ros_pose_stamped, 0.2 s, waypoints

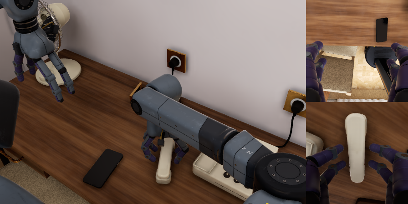R 608 131 45, -1 0 -100, -47 88 0, 58, tips 22 -39 176, 22 38 176, -22 38 176, -22 -38 176. L 451 451 306, 0 0 -100, 0 -100 0, 151, tips 22 88 176, 22 -88 176, -22 -88 176, -22 88 176. Camera 28 -284 874, 60 47 -65, 59 -81 -4
right_pose: {position: {x: 0.6085, y: 0.1307, z: 0.0449}, orientation: {x: 0.241, y: -0.970, z: -0.001, w: 0.002}}
right_gripper: {position: 0.0576}
right_thumb: {thumb_x: 0.0221, thumb_y: -0.0390, thumb_z: 0.1761}
right_index: {index_x: 0.0221, index_y: 0.0377, index_z: 0.1758}
right_middle: {middle_x: -0.0221, middle_y: 0.0377, middle_z: 0.1757}
right_ring: {ring_x: -0.0221, ring_y: -0.0377, ring_z: 0.1758}
left_pose: {position: {x: 0.4506, y: 0.4505, z: 0.3057}, orientation: {x: 1.000, y: 0.001, z: -0.001, w: 0.000}}
left_gripper: {position: 0.1513}
left_thumb: {thumb_x: 0.0221, thumb_y: 0.0876, thumb_z: 0.1759}
left_index: {index_x: 0.0221, index_y: -0.0877, index_z: 0.1758}
left_middle: {middle_x: -0.0221, middle_y: -0.0877, middle_z: 0.1758}
left_ring: {ring_x: -0.0221, ring_y: 0.0877, ring_z: 0.1758}

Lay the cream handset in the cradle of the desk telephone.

right_pose: {position: {x: 0.6087, y: 0.1309, z: 0.0387}, orientation: {x: 0.242, y: -0.970, z: -0.002, w: 0.000}}
right_gripper: {position: 0.0360}
right_thumb: {thumb_x: 0.0221, thumb_y: -0.0270, thumb_z: 0.1761}
right_index: {index_x: 0.0221, index_y: 0.0258, index_z: 0.1758}
right_middle: {middle_x: -0.0221, middle_y: 0.0257, middle_z: 0.1757}
right_ring: {ring_x: -0.0221, ring_y: -0.0257, ring_z: 0.1758}
left_pose: {position: {x: 0.4501, y: 0.4501, z: 0.3059}, orientation: {x: 1.000, y: 0.001, z: 0.000, w: 0.000}}
